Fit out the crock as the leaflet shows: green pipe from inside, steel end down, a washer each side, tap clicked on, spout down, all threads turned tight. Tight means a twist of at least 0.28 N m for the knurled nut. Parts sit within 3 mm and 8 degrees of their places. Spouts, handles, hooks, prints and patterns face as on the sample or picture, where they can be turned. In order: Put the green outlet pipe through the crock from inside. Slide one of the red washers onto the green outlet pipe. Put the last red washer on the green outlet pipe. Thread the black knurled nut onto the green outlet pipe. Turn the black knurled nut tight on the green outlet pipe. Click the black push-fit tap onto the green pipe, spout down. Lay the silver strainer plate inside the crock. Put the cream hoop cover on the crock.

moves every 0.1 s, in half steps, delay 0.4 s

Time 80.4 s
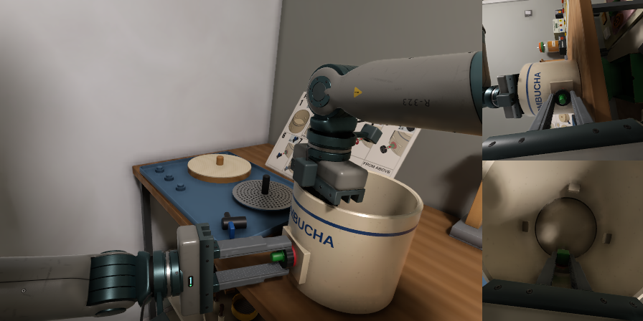C519 R537577344499600500530500405029e573496268 L527577341596499529502600495039e395544283

hold
hold
hold
L499500498534500510500
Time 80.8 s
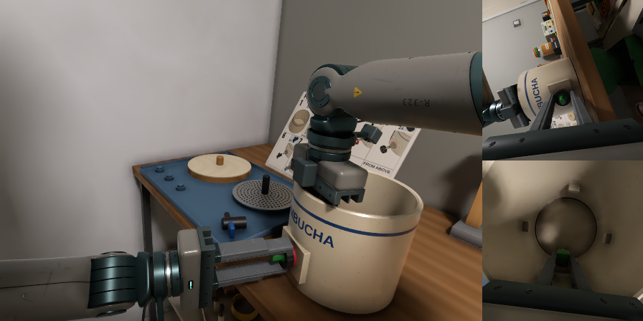C519 R537577344499600500530500404029e572496268 L527577341596499529495598519039e397543279

L499500498558500518500
L499500498558500518500
L499500498540500512500
hold
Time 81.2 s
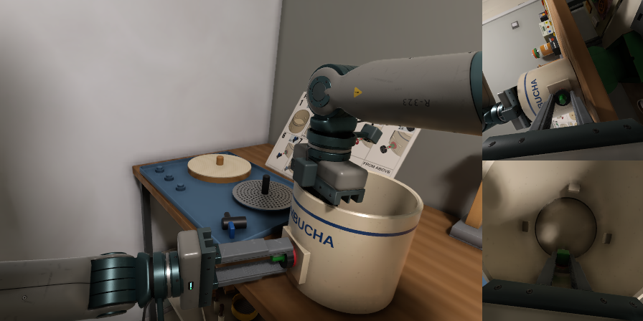C519 R537577344499600500530500404029e573496268 L527577341596499529495598521039e397543279

hold
hold
hold
L498498501506500500512
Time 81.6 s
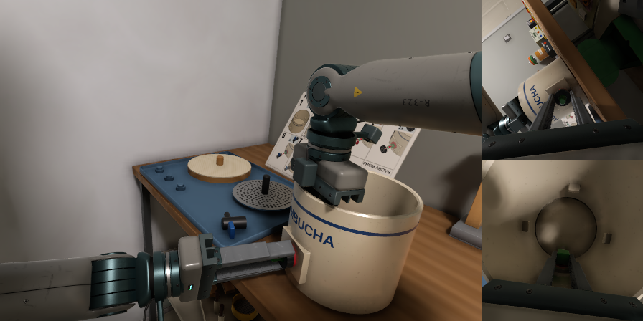C519 R537577344499600500529500404029e573496268 L527577341596499529488590542039e399543277

hold
hold
hold
L499498498
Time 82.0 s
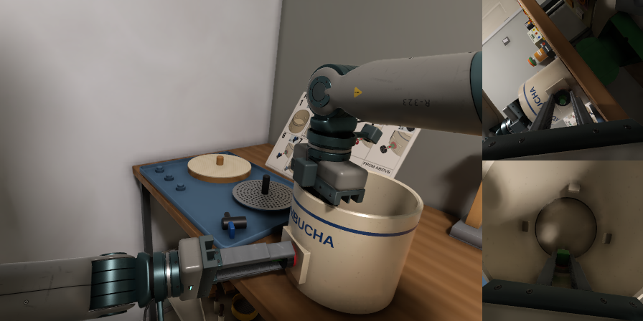C519 R537577344499600500529500404029e573496268 L527577341596499529487589545039e399543277

hold
hold
R498498499500500500519 L499498498469500492500
L499498498440500483500
L499498498415500475500
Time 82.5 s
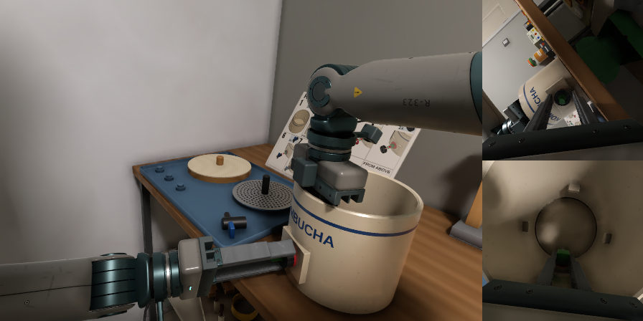C519 R537577344499600500529500404029e573496268 L527577341596499529487587547051e400543276

R498498499 L498498501410500472500
L498498499432502479500
L498500499460502488500
hold
L499498498
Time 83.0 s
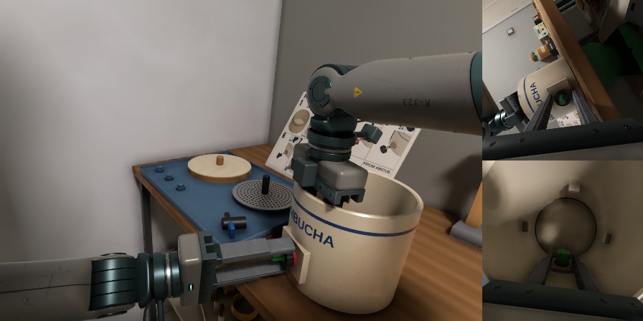C519 R537577344499600500529500404048e572496268 L527577341596499529495598519051e397543280

hold
hold
hold
hold
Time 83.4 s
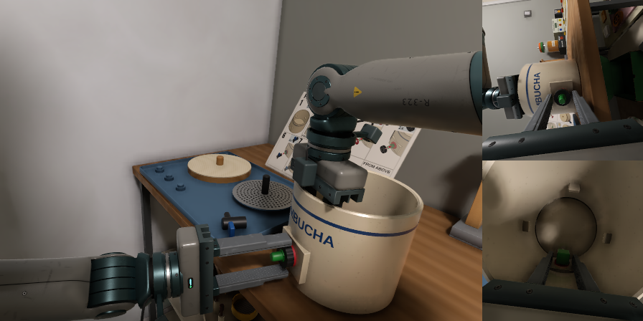C519 R537577344499600500529500404048e572496268 L527577341596499529503600495051e395544282

hold
R498498501
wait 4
R502474499
R504446501
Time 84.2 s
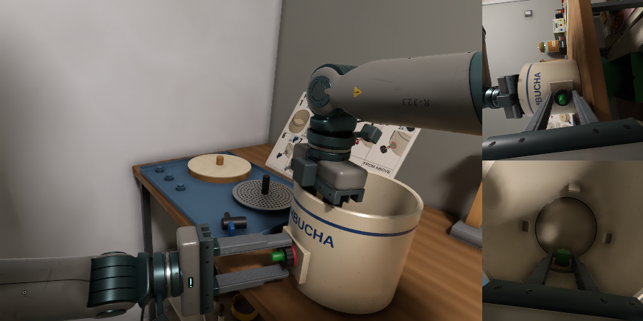C519 R537577344499600500529500404048e572496268 L527577341596499529503600495051e395544282

R509408502
R508380500 L495498497
R510360499e532436510 L477498492
R513350501e532430510 L450498484
R521348501502498499500e531428508 L417500476499500504500
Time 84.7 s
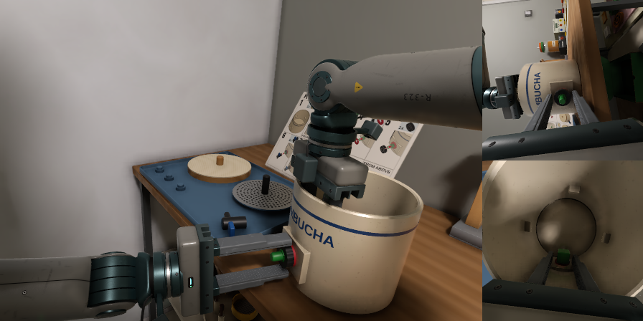C519 R537575344499600500529500404048e573494268 L527577341596499529503600495051e395544282

R528352505506496498500 L393500470499500511478
R543370507516490500500 L390498475496502524500
R553394511528488503500 L400494483495504535500
R544424511539488506500 L420488496493504543500
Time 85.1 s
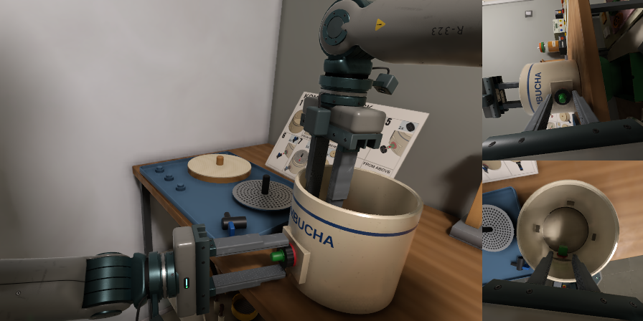C519 R540552345499600500529501404048e580482269 L523577340596499529503600495051e390542280

R524448512546490511500 L434486507491504546500
R496468509549492512500 L445482519490504548500e402450739
R477480508551496513500 L452482529490504548500
R460490506552498515500 L458482538489504551500
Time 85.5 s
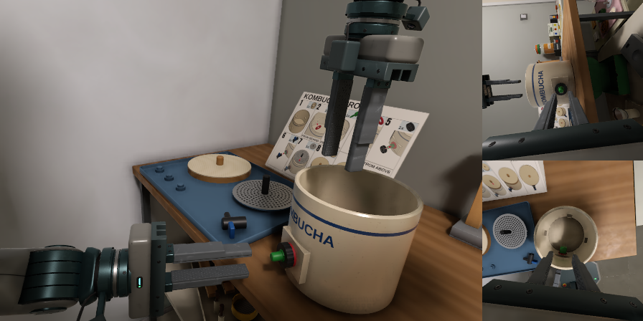C519 R546533346499600510534510406048e587474263 L508577336595512528490599493029e369536287

R452496504552500515500 L464484545489506553500
R445500502552500517500 L471482553490506554500
R440502499550502518500 L478482559490506554500
R434502499550502518500 L484482566490504554500
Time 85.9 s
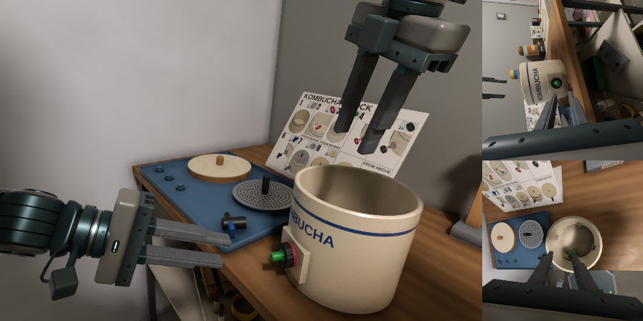C519 R546528348492593535536535414048e591480249 L500574339590536525465593488029e356528323

R432502499550504518500 L491482569489504553500
R435504496548502516500 L496484571489504553500
R439504497543502515500 L501486574489504553500
R453502496535502514500 L505490575489504553500
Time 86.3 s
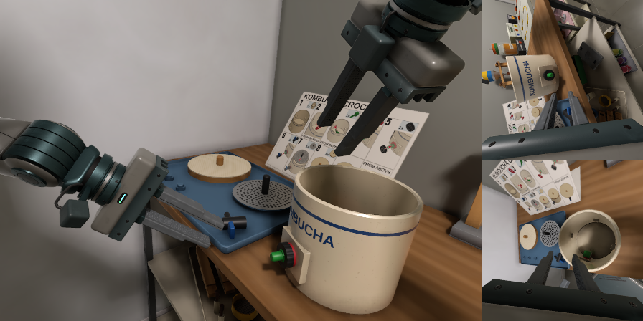C519 R538528349484580558531560426048e589492236 L496571348577561520441579484029e363520354

R464500495525502510500 L509494574489504553500
R476498496516502506500 L511498574489504553500
R487498497 L514502571487504551500
L516508568487502551500
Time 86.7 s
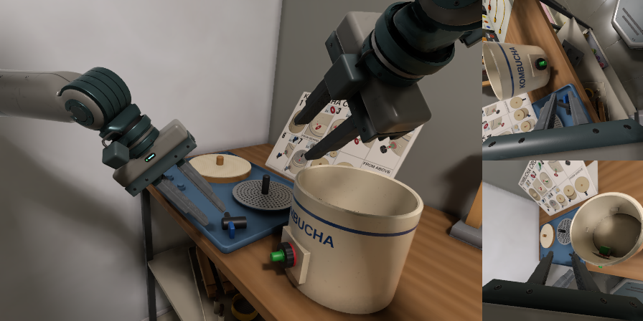C519 R529529349479564574525577441048e584503227 L495569358560579515424562481029e373515369

L517514564489502551500
L515518556489502546500
L512522546490502542500
L509518535492502533500
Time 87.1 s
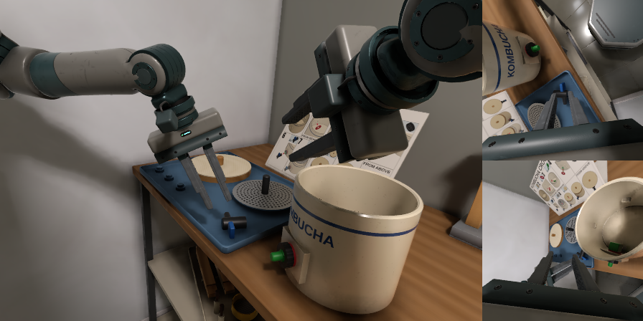C519 R525529349478554581521584450048e579510221 L497570370536593509409537480029e390511381

L509516525496502526500
L504508514498500515500
L502504508
hold
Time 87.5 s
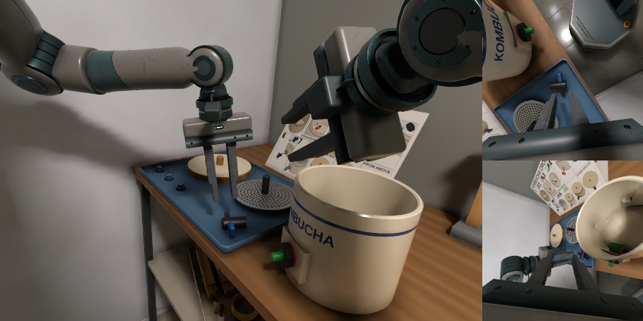C519 R524529349478554581521584450048e579510221 L499573380509600502403509480029e410509387

hold
hold
L499514498
L499530498
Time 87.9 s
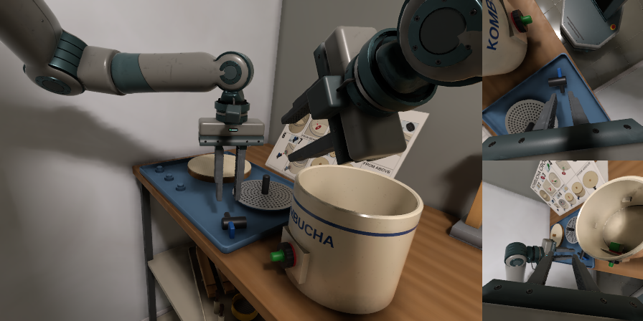C519 R524529349478554581521584450048e579510221 L500575383500600500402500480029e415509388

L498548499
L498554501
L498550501
L500542500500502500500
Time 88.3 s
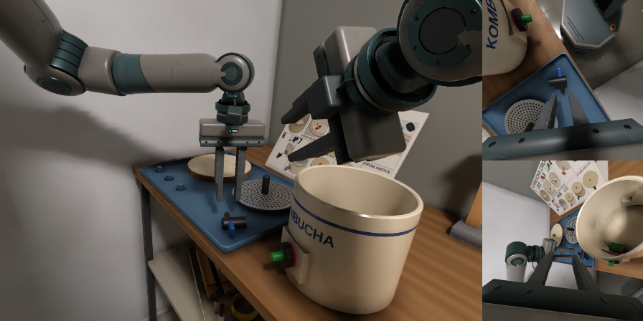C519 R524529349478554581521584450048e579510221 L500577383500600500402500480029e415510387

L499528498
L501518498
hold
hold
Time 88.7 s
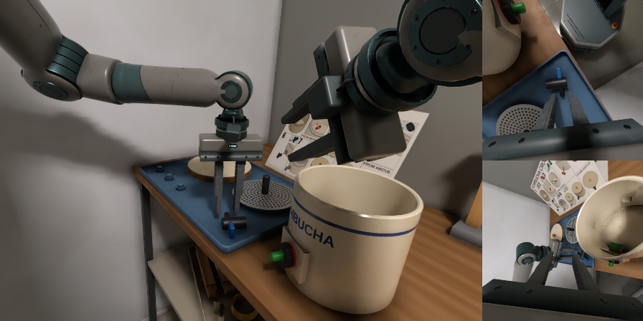C519 R524529349478554581521584450048e579510221 L500584383500600500402500480029e415511386

hold
L498498499502500499471
hold
hold
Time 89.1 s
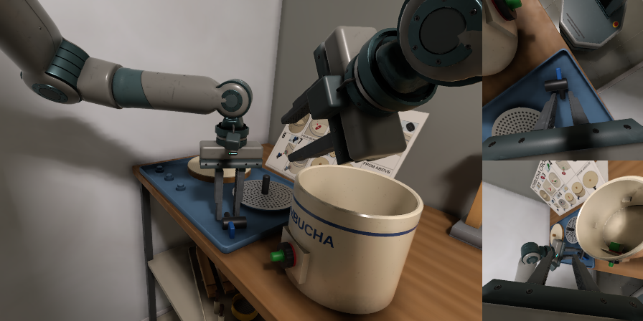C519 R524529349478554581521584450048e579510221 L500587383500600500402500480029e416513385

hold
hold
hold
L499476498
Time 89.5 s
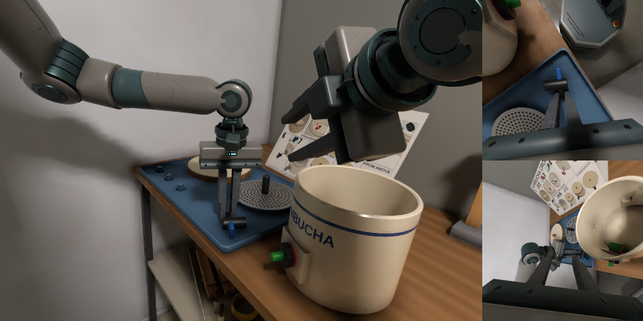C519 R524529349478554581521584450048e579510221 L500587383500600500402500480012e415513384

L499450498
L503416495496496499500
L504394491492490500500e508478521
L508392481484480500500
L511404472475470500500
L518420466468464498500
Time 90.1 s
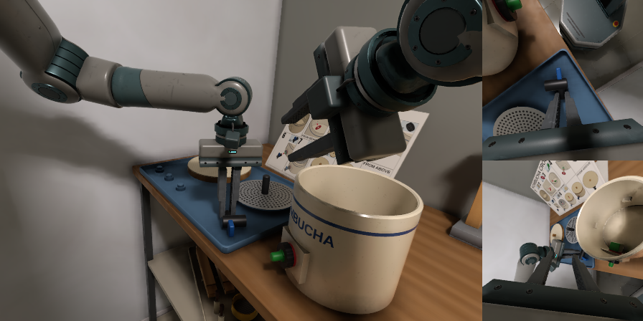C519 R524529349478554581521584450048e579510221 L500585383500600501402500480012e415512385

L521430463467462498500
L525436462467462498500
L527440460467462498500
L531444461467462498500
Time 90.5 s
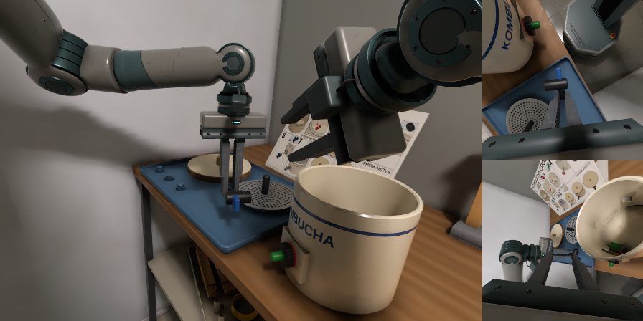C519 R524529349478554581521584450048e579510221 L502568381501600492405499470012e417509388

L531446461467462498500
L532446465467462498500
L533446467467462498500
L531450469468466498500
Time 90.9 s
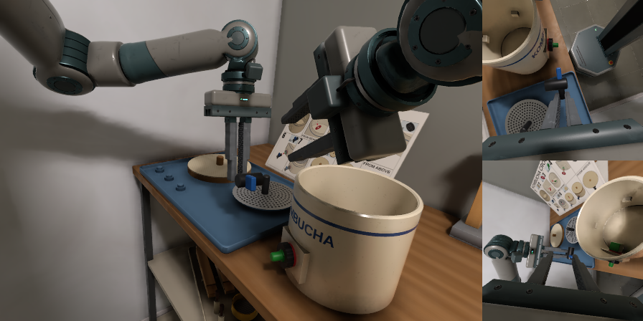C519 R524529349478554581521584450048e579510221 L506558375506597475413492452012e419509388

L526454474472470497500
L520462482479476497500
L515470488483482498500
hold
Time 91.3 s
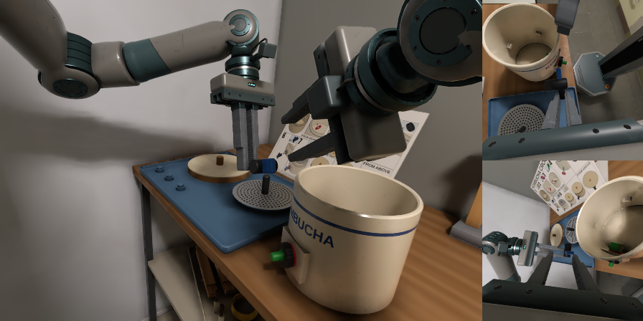C519 R524529349478554581521584450048e579510221 L511551370513591460424483437012e420511386

L505490495
hold
hold
hold
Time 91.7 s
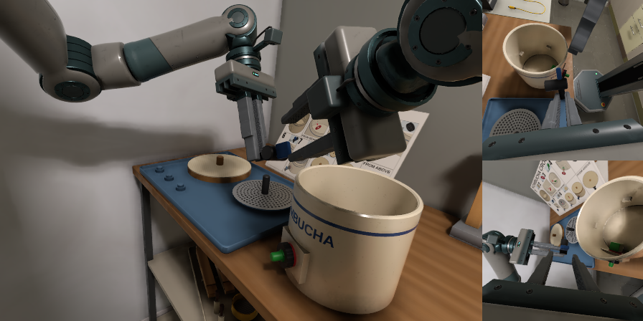C519 R524529349478554581521584450048e579510221 L514545368519586452432477431012e421512386

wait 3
R495508514
R489518530
R484530548
R482538558
